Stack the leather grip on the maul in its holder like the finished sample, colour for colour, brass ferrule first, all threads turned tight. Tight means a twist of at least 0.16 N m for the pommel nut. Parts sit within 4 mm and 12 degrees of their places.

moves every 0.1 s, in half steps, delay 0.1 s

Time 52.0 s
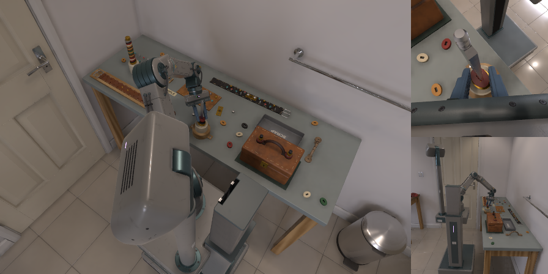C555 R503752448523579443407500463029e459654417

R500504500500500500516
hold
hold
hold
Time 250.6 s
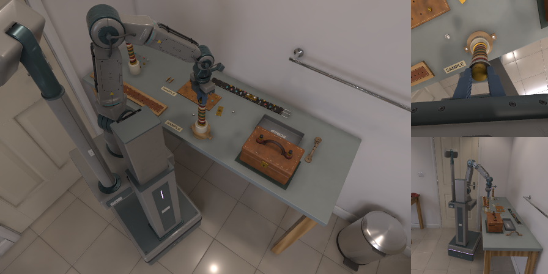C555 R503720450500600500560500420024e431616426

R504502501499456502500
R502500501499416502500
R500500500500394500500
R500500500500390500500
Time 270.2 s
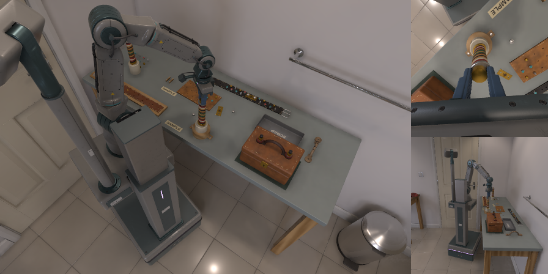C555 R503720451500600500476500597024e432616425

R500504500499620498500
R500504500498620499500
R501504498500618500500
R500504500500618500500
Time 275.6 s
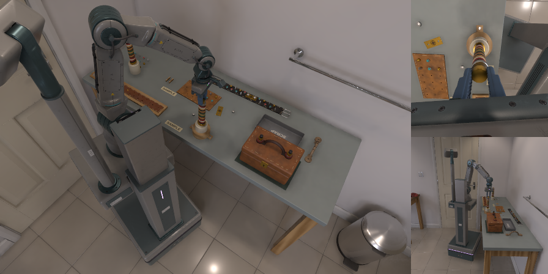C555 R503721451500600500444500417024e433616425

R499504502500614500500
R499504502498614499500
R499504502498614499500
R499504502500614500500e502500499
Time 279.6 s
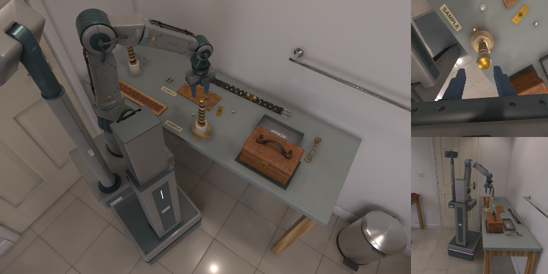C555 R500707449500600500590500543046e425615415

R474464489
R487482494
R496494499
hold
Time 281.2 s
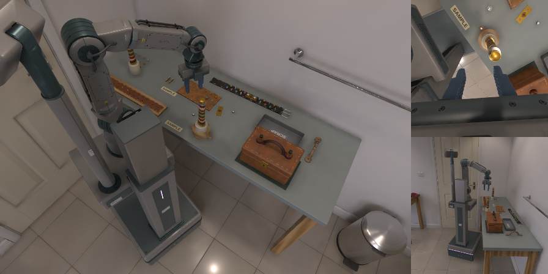C555 R494698447500600499590500543046e420615406

done
